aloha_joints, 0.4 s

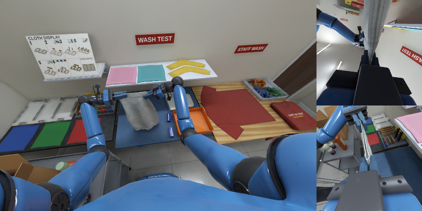R joints -5 31 91 62 -98 -59, 596 24 1235, 4 88 -47, 100 -4 0, 9. L joints 18 25 89 89 -98 114, 593 153 1267, 20 -98 -7, 98 20 0, 9. Torso joints 833. Base. Head -6 52. Camera 107 -8 1752, 61 -7 -79, -11 -99 0
[0.320, 0.440, 1.560, 1.558, -1.709, 1.993, 0.10, -0.085, 0.537, 1.590, 1.087, -1.719, -1.026, 0.09, 0.833, 0.000, 0.000, 0.000, -0.106, 0.906]

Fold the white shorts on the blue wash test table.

[0.345, 0.359, 1.574, 1.551, -1.726, 1.920, 0.06, -0.093, 0.441, 1.624, 1.081, -1.683, -1.081, 0.07, 0.833, 0.000, 0.000, 0.000, -0.105, 0.908]
